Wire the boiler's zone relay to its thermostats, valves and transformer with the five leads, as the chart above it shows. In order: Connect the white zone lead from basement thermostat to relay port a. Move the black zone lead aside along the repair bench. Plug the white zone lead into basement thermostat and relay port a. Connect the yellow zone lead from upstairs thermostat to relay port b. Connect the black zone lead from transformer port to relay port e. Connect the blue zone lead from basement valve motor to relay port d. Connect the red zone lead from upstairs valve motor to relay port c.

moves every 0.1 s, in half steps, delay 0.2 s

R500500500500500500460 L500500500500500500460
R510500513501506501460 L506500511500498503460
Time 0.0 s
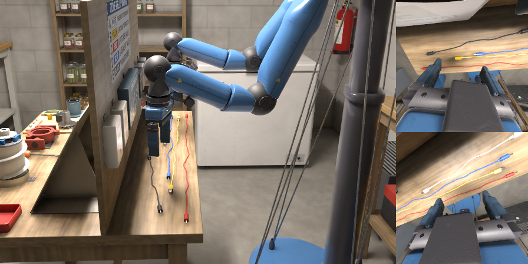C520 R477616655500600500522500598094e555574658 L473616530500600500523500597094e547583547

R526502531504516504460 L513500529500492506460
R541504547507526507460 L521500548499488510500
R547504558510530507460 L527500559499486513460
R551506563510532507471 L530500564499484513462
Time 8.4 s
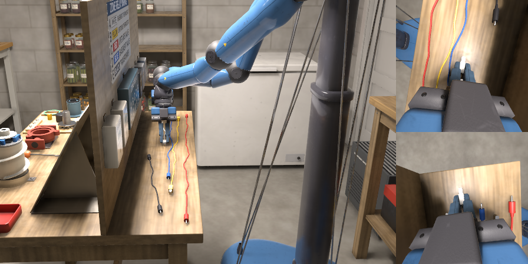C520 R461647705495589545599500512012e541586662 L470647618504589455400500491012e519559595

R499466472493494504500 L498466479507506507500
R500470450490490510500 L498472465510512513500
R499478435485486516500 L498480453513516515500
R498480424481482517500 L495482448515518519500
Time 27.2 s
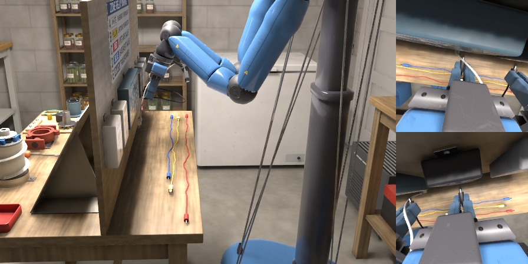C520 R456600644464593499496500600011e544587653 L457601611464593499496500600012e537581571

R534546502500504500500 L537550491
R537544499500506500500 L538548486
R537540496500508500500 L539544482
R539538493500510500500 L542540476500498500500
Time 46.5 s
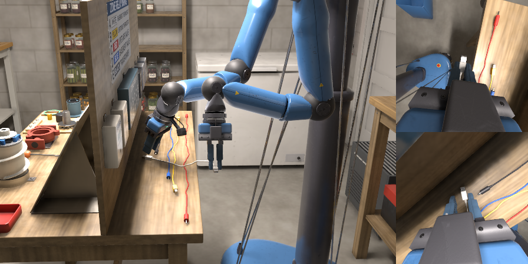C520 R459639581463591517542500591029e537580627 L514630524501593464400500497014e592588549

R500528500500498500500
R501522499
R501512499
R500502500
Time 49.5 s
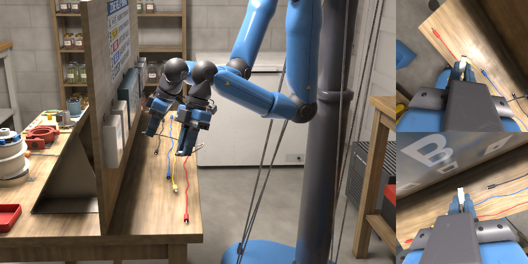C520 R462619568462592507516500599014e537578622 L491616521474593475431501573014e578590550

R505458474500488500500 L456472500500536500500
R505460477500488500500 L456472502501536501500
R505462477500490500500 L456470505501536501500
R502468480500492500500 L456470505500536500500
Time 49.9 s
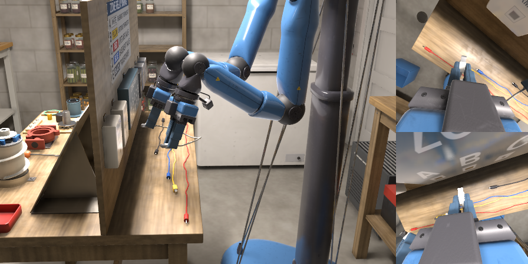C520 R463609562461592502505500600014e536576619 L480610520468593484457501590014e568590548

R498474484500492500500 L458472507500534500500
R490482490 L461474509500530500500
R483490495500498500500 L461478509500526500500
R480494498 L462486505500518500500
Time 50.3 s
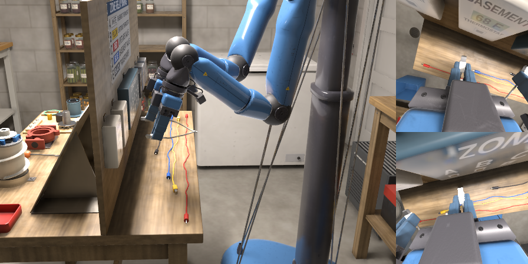C520 R463602557461592499498500600014e534574616 L470603521465593493482500598014e557589544

R484498499 L466494504
R492500500 L477498500
R494498500 L489498500
L497498500
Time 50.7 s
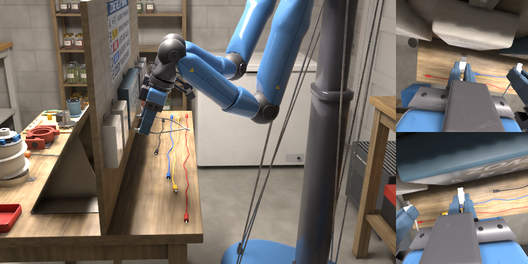C520 R460601556461592499497500600014e532572614 L462600523465594498496500600014e548588542

L500498500500502500500
hold
hold
hold
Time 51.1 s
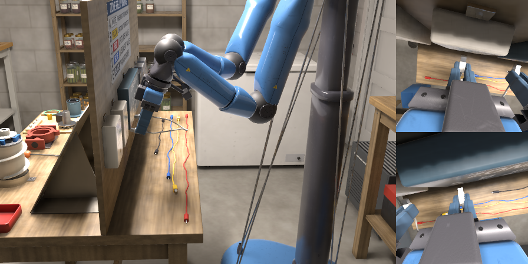C520 R459600556461592499497500600014e531572614 L460600523465593498496500600014e547587542

R499500499 L497502500500498494500
R496500499 L494502500501498487500
R493498499 L493502499503500486500
R491498497 L492500500501500490500
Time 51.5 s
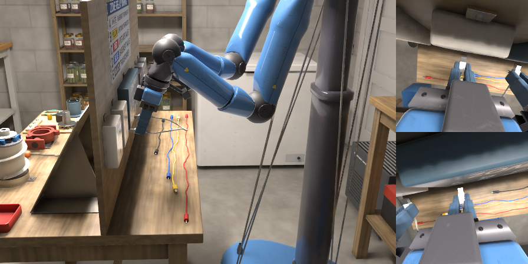C520 R459600556461592499497500600014e531572614 L460600523467595498496500600014e546587542

R491500497 L490500499
R492500500 L492500500
R490498502 L492498500
R490498502 L490498502
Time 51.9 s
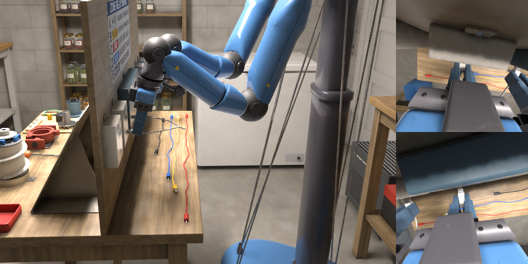C520 R457601556461592499497500600014e530571614 L458601522473596499496500600014e540585540

R489498500 L486496500
R486500500 L484496499
R482500499 L482496499
R483498500 L482496499
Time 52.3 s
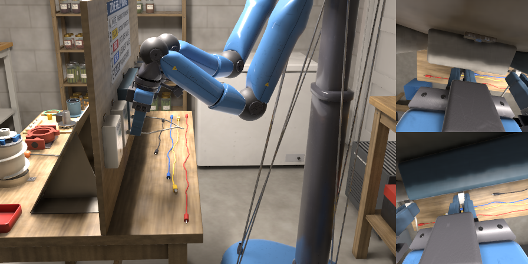C520 R456600556462592499497500600014e529570613 L457601522474597499496500600014e539585540

R480500500 L479496499
R476500499 L474496498
R473500499 L470496499
R469500498 L467496499
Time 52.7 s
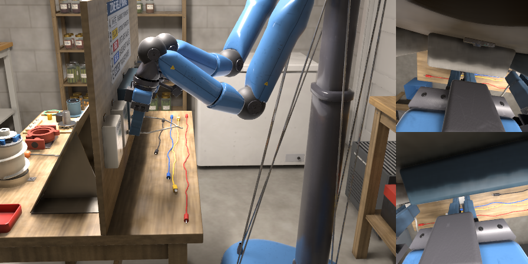C520 R455600556463593499497500600014e527569613 L456601522476597499496500600014e537584540

R465500499 L465496499
R489506500500500500500 L489506500500500500500 B500500500
R489506500500500500500 L494508500500500497500
hold
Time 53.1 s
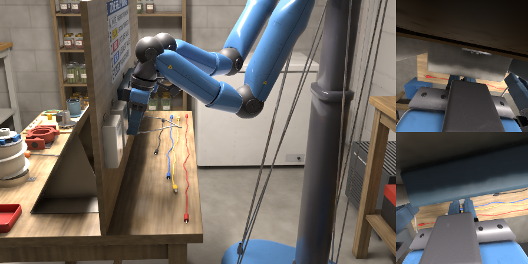C520 R454600556463593499497500600014e526568612 L455601522476597499496500600014e535583539

R494506500
L494508500
hold
hold
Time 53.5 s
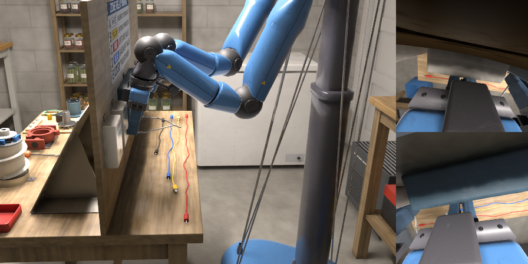C520 R454600556463593499497500600014e527568612 L455601522477597499495500600014e535583540

R497506500 L497508500
R500506500 L500508500
R503506500 L503508500
L506506500
R504506501
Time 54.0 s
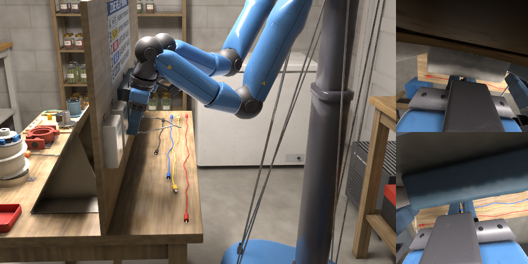C520 R454600556463593499497500600014e527569612 L455601522476597499496500600014e536583540

hold
hold
R500500500500500500500 L500500500500500500500
hold
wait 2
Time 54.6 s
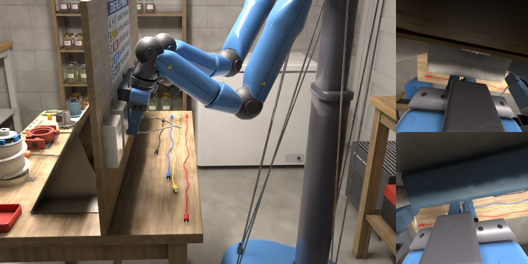C520 R454600556463593499497500600014e527569613 L455601522476597499496500600014e536584540

R501500499500500500512 L501500499500500500512
hold
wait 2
R504494501 L503496500
R520480508501500499500 L507488501500500503500
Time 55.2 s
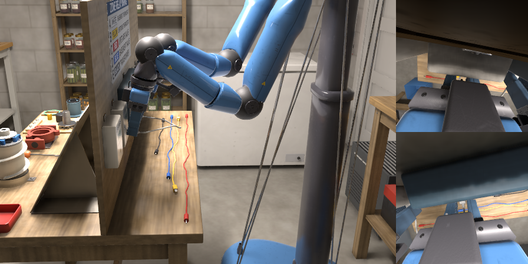C520 R454600556463593499497500600026e528569613 L455601522476597499496500600026e536584540

R533468521501504499500 L511480503500500508500
R535472550502510504500 L511474505499500513500
R533480581503514508503 L513468510495498514503
R532488600503518508500 L519468518492498514500
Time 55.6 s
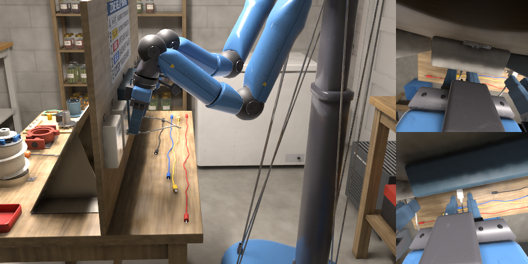C520 R457598557463593499497499600026e529570613 L456599522474597499496500600026e538584540

R531494604503520511500 L525472526489498514500
R531500604503520511500 L530480532489496514500
R532506605503522511500 L535486536490494513500
R533514604503526511500 L536494537492494511500
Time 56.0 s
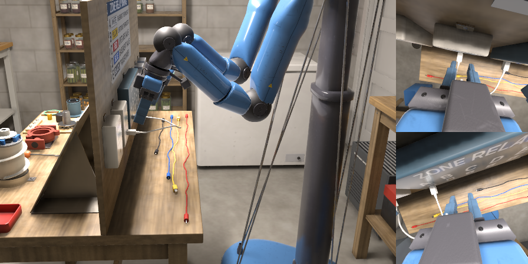C520 R465594577457590506510499599029e538579624 L460592526463593493494505600029e544586543

R533520601503528511500 L538498539492494511500
R533528598500528511500 L535502539495492511500
R533536598499530510500 L533508540496492510500
R532542597499532510500 L535512542497490509500
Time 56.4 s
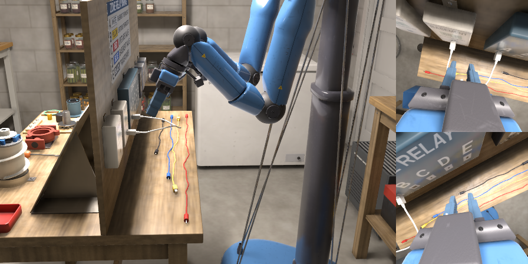C520 R471596597452587514526499597029e549587638 L467590533455588486490510599029e556589547

R530548593499532507500 L533514543499490507500
R529552588497534506500 L532516542499490507500
R526556586496536504500 L531518540502488507500
R523558583496536504500 L528520540502488507500
